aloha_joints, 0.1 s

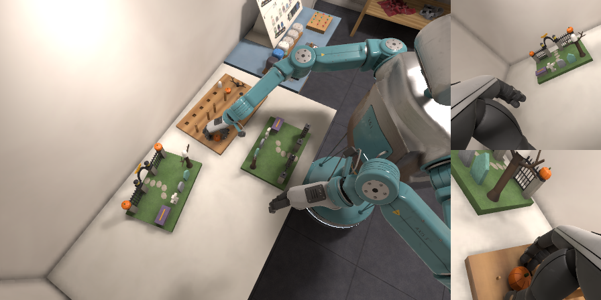R joints 100 11 -107 48 68 -51 58, 740 -132 35, 0 0 -100, 99 -11 0, 45, tips 15 17 125, 21 78 126, 4 77 125. L joints 136 55 -95 106 86 -83 51, 548 257 322, 0 0 -100, -100 0 0, 96, tips 15 12 123, 21 -106 124, 4 -106 125. Torso joints 205. Base. Camera 729 392 941, -2 -45 -89, -100 9 -2
[2.380, 0.951, -1.659, 1.843, 1.500, -1.449, 0.897, 1.00, 0.015, 0.012, 0.123, 0.021, -0.106, 0.124, 0.004, -0.106, 0.125, 1.742, 0.192, -1.867, 0.835, 1.187, -0.885, 1.006, 0.47, 0.015, 0.017, 0.125, 0.021, 0.078, 0.126, 0.004, 0.077, 0.125, 0.205, 0.000, 0.000, 0.000]

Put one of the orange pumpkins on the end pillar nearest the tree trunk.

[2.380, 0.951, -1.659, 1.843, 1.500, -1.448, 0.897, 1.00, 0.015, 0.012, 0.123, 0.021, -0.106, 0.124, 0.004, -0.106, 0.125, 1.738, 0.192, -1.869, 0.837, 1.181, -0.881, 1.013, 0.38, 0.015, 0.021, 0.125, 0.021, 0.072, 0.126, 0.004, 0.072, 0.125, 0.205, 0.000, 0.000, 0.000]
